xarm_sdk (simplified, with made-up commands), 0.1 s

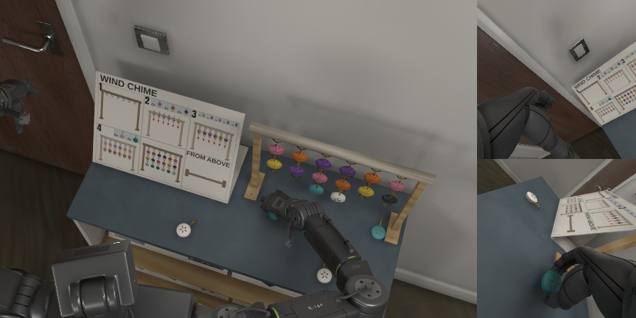R 496 -265 800, 18 -6 -98, 46 89 3, 33, tips 13 16 105, 20 61 105, 6 62 105, -8 34 50, -18 33 45. L 477 308 1237, 0 0 -100, -100 0 0, 81, tips 13 10 103, 18 -89 104, 3 -90 105, -11 -90 102, -24 -88 86. Base. Camera -169 -264 2455, 44 7 -90, 15 -99 0
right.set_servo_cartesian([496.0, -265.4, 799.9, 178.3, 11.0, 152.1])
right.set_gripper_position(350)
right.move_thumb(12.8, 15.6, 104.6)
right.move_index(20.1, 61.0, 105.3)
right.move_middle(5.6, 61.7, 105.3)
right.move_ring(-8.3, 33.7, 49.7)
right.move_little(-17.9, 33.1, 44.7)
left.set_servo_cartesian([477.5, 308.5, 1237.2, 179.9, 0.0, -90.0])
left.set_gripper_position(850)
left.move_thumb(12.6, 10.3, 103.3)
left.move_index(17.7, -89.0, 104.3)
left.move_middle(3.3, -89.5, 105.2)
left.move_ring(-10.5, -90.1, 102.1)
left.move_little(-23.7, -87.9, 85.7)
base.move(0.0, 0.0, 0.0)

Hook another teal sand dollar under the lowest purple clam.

right.set_servo_cartesian([501.8, -267.8, 814.0, 176.8, 23.0, 154.2])
right.set_gripper_position(197)
right.move_thumb(13.7, 31.2, 101.6)
right.move_index(19.1, 53.5, 103.5)
right.move_middle(5.0, 54.0, 103.1)
right.move_ring(-8.4, 34.2, 48.2)
right.move_little(-17.5, 33.1, 44.6)
left.set_servo_cartesian([477.5, 308.6, 1237.2, 179.9, 0.0, -89.9])
base.move(-0.1, 0.0, 0.0)
